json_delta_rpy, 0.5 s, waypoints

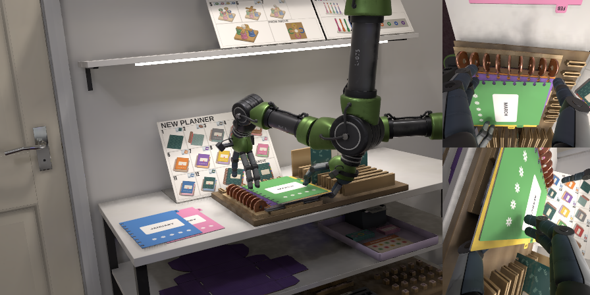R 409 153 839, 69 47 -55, 45 31 84, 27, tips 0 -23 145, 12 21 147, -12 21 146. L 501 346 885, 1 0 -100, 100 -6 1, 126, tips 0 72 145, 12 -71 147, -12 -71 146. Base. Camera -796 1016 1295, 89 -41 -21, -43 -90 -8

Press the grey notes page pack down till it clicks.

{"right": {"position": {"x": 0.2, "y": 0.7, "z": 0.5}, "rotation": {"roll": 0.1, "pitch": 0.0, "yaw": 0.0}, "grip": 0.19, "thumb": {"thumb_x": 0.0, "thumb_y": 3.5, "thumb_z": -1.0}, "index": {"index_x": 0.0, "index_y": 0.1, "index_z": -0.1}, "middle": {"middle_x": 0.0, "middle_y": 0.1, "middle_z": 0.0}}, "left": {"position": {"x": 21.4, "y": 3.1, "z": 0.3}, "rotation": {"roll": -0.1, "pitch": -0.6, "yaw": -0.2}, "thumb": {"thumb_x": 0.0, "thumb_y": -0.1, "thumb_z": 0.1}, "index": {"index_x": 0.0, "index_y": -0.3, "index_z": -0.1}, "middle": {"middle_x": 0.0, "middle_y": -0.3, "middle_z": -0.1}}}
